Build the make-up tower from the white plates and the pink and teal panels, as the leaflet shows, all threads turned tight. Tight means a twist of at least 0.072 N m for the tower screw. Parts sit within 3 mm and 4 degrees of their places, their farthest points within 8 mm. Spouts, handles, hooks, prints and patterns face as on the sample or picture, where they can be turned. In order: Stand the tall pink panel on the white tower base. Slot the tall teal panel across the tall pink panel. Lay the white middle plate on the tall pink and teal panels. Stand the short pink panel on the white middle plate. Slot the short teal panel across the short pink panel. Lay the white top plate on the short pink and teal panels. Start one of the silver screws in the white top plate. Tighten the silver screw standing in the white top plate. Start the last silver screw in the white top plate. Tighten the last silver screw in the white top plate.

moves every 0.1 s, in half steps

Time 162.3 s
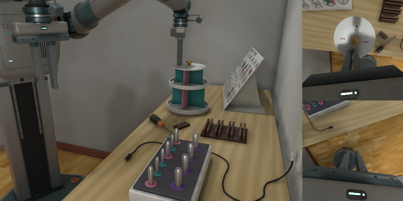C519 R428548422500600500426500433022e352492387 L534557559500600500487500401007e484472493

hold
hold
hold
L496498501500530500500e495486504
L496498501500574500500
L496498501500614500500
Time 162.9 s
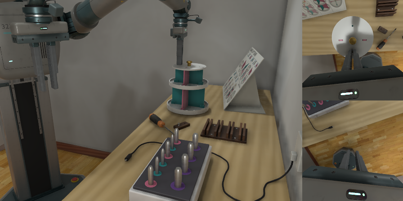C519 R428548422500600500426500433022e352492387 L534557559500600500463500407007e484469494

L496498501500634500500e493456522
L496498501500638500500
L496498501500640500500
L498498501500640500500e490448531
L498498501500640500500
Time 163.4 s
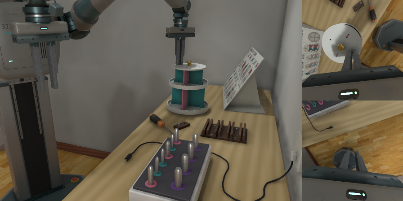C519 R428548422500600500426500433022e352492387 L533557559500600500401500485007e482459500

L498498501500640500500
L498498501499640498500e491444544
L498498501499640498500
L498498501500638500500e491442557
L498498501500638500500
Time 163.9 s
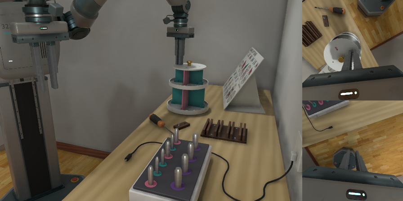C519 R428548422500600500426500433022e352492387 L533557560500600501437500578007e480446510

L497498499500640500500
L497498499498640501500
L497498499498640501500
L498498501498638501500
L498498501499640498500e497456589
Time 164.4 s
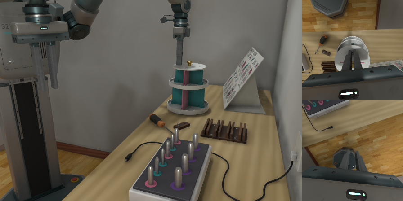C519 R428547422500600500426500433022e352492387 L533557560500600501536499593007e478435526

L498498501499640498500
L497498499497640499500
L497498499498638501500
L497498499498638501500
L497498499500638500500
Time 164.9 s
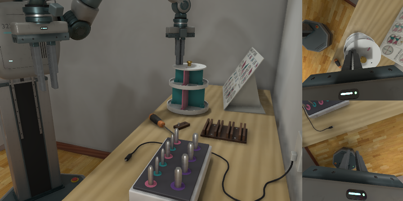C519 R429547422500600500426500433022e352492387 L533557560500600500597500525007e477427546

L497498499500638500500
L497500499500638500500
L496500500498638501500
L496500500498640501500
L496498500498640501500
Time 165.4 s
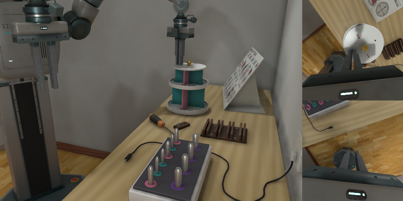C519 R429548422500600500426500433022e352492387 L534557560500600500570500429007e477426566

L497498499500638500500
L497500499500638500500
L497500499500608500500
L496498501497564499500
hold
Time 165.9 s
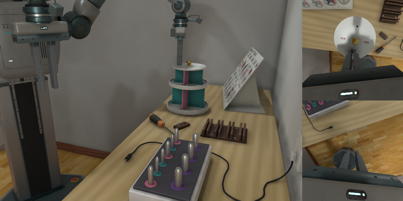C519 R429547422500600500426500433022e352492387 L534557560500600500488500401007e478429582

hold
L496498500500500500500
L496498500500500500510
hold
hold
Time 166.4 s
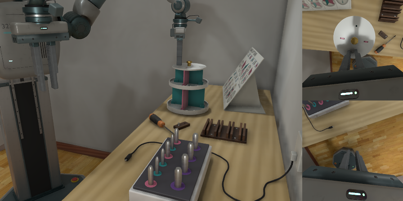C519 R428548422500600500426500433022e352492387 L533557559500600500486500401017e478429583

L498498501500470500500
L498498501500426500500
L498498501500386500500
L497496499500366500500
L498496501500360500500e499490402
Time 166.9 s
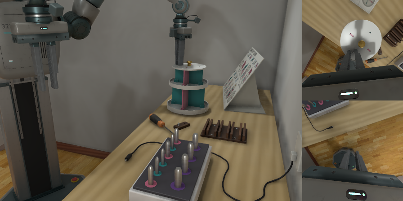C519 R429548422500600500426500433022e352492387 L533557559500600500550500414017e477427573

L498496501500360500500
L499498503500362500500
L498498501500362500500
L498498501500362500500
L496496501500362500500
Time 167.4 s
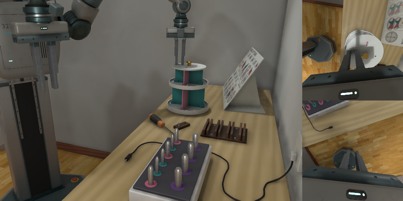C519 R429548422500600500426500433022e352492387 L534557560500600500600500490017e477426553

L496496501499362498500
L498496501499362498500
L498498501500362500500
L498498501500362500500
L498498501500362500500
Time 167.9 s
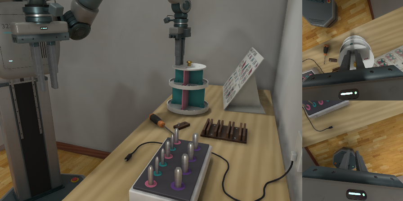C519 R428547422500600500426500433022e352492387 L533557560500600500559500581017e478431534

L498498501500362500500
L496498501500360500500
L496498501500360500500
L498496501500362500500
L498496501500362500500
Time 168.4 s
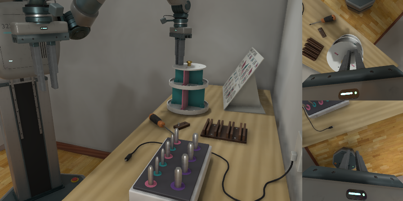C519 R429548422500600500426500433022e352492387 L533557560500600500450500587017e479442515

L497498499500362500500e508564431
L496498501500360500500
L498498501500360500500
L498498501500360500500e509562450
L498498501500362500500
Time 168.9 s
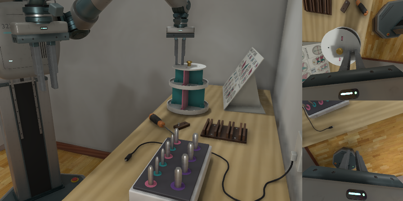C519 R429547422500600500426500433022e352492387 L534557559500600500400500500017e482455502

L498498501500362500500
L496498501500362500500e508558465
L496498501500360500500
L496498501500360500500
L498498501498360501500e508552476
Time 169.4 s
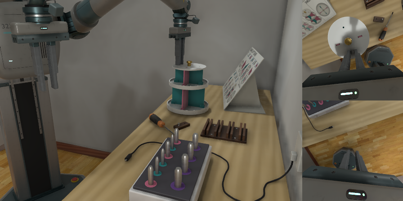C519 R428548422500600500426500433022e352492387 L533557560500600501450501413017e483467495

L498498501498390501500
L498498501500436500500
L496498501500476500500
L496498501500494500483
hold
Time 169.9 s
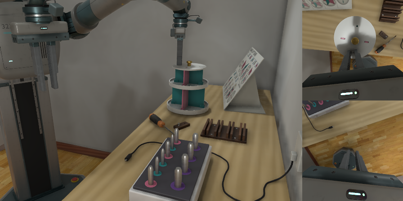C519 R428547422500600500426500433022e352492387 L533557560500600500487500401008e484472493

L498496501
hold
hold
L498498501499530498500
L498498501499574498500e495476508
L498498501499614498500
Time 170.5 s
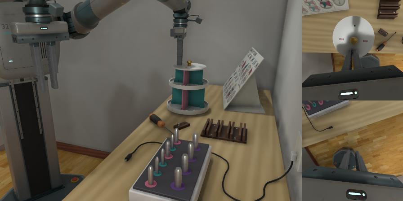C519 R429548422500600500426500433022e352492387 L534557560500600500471500404007e484470494

L496498501500634500500e490454519
L496498501502638499500
L498498501502640499500e490450525
L498498501500640500500
L498498501500640500500
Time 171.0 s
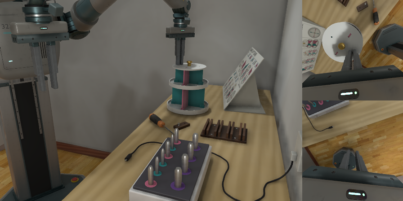C519 R428547422500600500426500433022e352492387 L533557560500600501407500464007e482459500

L498498501500640500500e491446540
L498498501500640500500
L497498499500640500500
L497498499500638500500e493444554
L497498499498638501500
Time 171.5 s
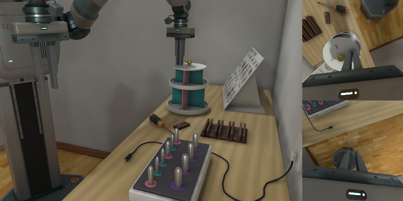C519 R428547422500600500426500433022e352492387 L533557560500600501430499571007e480447509

L498498501498640501500
L498498501498640501500
L498498501499640498500
L497498499499638498500
L497498499499638498500
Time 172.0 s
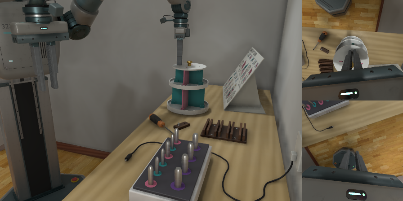C519 R428548422500600500426500433022e352492387 L533557560500600501526499596007e478435525

L497498499498640501500
L498498501498640501500
L498498501498640501500
L498498501500638500500
L497498499500638500500
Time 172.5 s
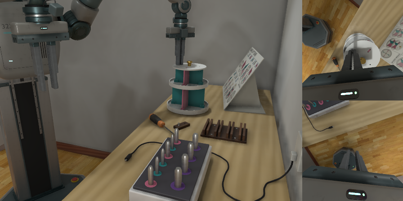C519 R429547422500600500426500433022e352492387 L534557560500600500597500525007e477428544

L496498500500638500500
L496498500498638501500
L496498500498638501500
L496498500498638501500
L497498499500640500500
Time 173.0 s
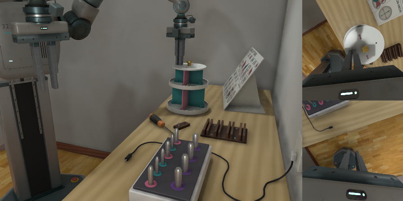C519 R429547422500600500426500433022e352492387 L533557560500600500571500429007e477426564

L497498499500640500500
L497498499500638500500
L498498501498608501500
L498498501497564499500
hold
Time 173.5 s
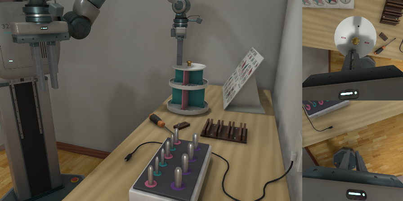C519 R429547422500600500426500433022e352492387 L534557560500600500489500401007e478428581

hold
hold
L496498500500500500510
hold
hold
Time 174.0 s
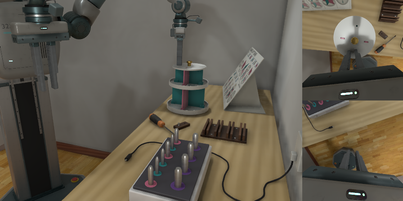C519 R428548422500600500426500433022e352492387 L533557560500600500487500401017e478429582

L498498501
hold
L498498501500470500500
L496498501500426500500
L498498501500386500500
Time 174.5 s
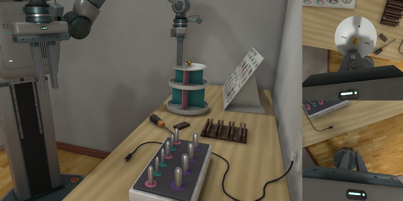C519 R429547422500600500426500433022e352492387 L534558560500600500503500400017e478428579

L496496500500366500500
L497496499500362500500
L496496501500360500500
L499498503500362500500e501502401
L499498503500362500500
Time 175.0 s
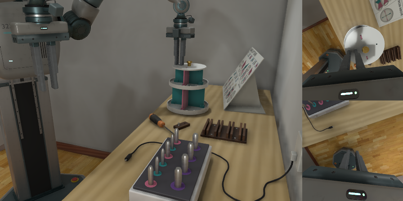C519 R429548422500600500426500433022e352492387 L533557559500600500581500442017e477426560

L498498501500362500500
L497498499500360500500
L496496501500360500500
L498496501500362500500
L498498501500362500500
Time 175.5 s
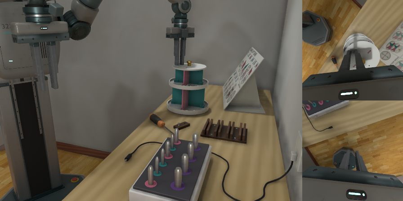C519 R429548422500600500426500433022e352492387 L533557560500600500586500551017e477429540

L497498499500362500500
L498498501502362499500
L498498501502362499500
L498498501500362500500
L498498501499362498500
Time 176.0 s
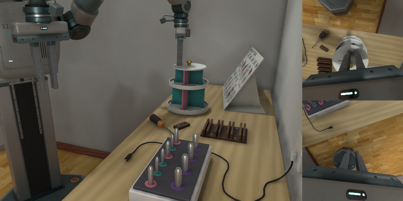C519 R429548422500600500426500433022e352492387 L534558560500600500500500600017e479438520

L496496501499362498500e507558427
L496498501500362500500
L496496501500360500500
L498498501500360500500e510564441
L498498501500360500500
